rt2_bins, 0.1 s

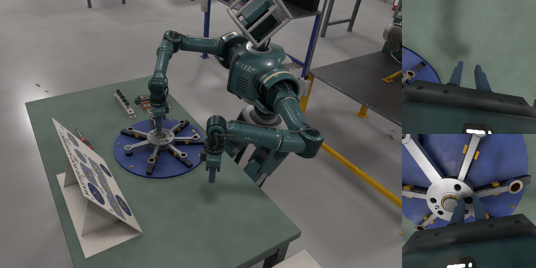R 492 8 76, 1 0 -100, -8 -100 0, 20. L 406 429 140, 0 0 -100, 42 91 0, 28. Base. Camera 765 1191 955, -30 -74 -60, -94 34 4

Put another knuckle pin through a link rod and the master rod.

0 130 124 135 128 128 128 209 128 128 128 128 128 128 191 128 128 128
